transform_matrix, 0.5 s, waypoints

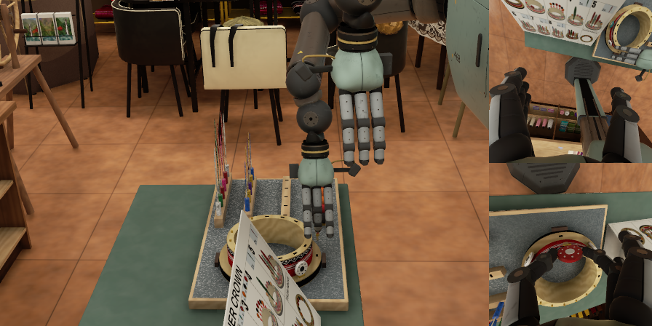R 407 -80 915, 1 27 -96, 9 96 27, 36, tips 0 -28 145, 23 79 144, 0 25 146, -23 79 144. L 387 215 1258, 0 0 -100, 0 -100 0, 126, tips 0 76 145, 23 -74 147, 0 -74 147, -23 -74 147. Base. Camera 588 1218 1727, -2 -89 -45, -100 5 -5
right matrix: -0.996 0.089 0.013 0.407 0.089 0.958 0.273 -0.080 0.012 0.273 -0.962 0.915; gripper: 0.036; thumb: 0.000 -0.028 0.145; index: 0.023 0.079 0.144; middle: 0.000 0.025 0.146; ring: -0.023 0.079 0.144
left matrix: 1.000 0.001 -0.002 0.387 0.001 -1.000 -0.001 0.215 -0.002 0.001 -1.000 1.258; gripper: 0.126; thumb: 0.000 0.076 0.145; index: 0.023 -0.074 0.147; middle: 0.000 -0.074 0.147; ring: -0.023 -0.074 0.147
base: 0.000 0.000 0.000

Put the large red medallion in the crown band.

right matrix: -0.993 0.113 0.024 0.407 0.115 0.955 0.274 -0.080 0.008 0.275 -0.961 0.889; gripper: 0.021; thumb: 0.000 -0.012 0.140; index: 0.023 0.078 0.144; middle: 0.000 0.003 0.138; ring: -0.023 0.078 0.144
left matrix: 1.000 0.001 -0.002 0.387 0.001 -1.000 0.000 0.215 -0.002 0.000 -1.000 1.258
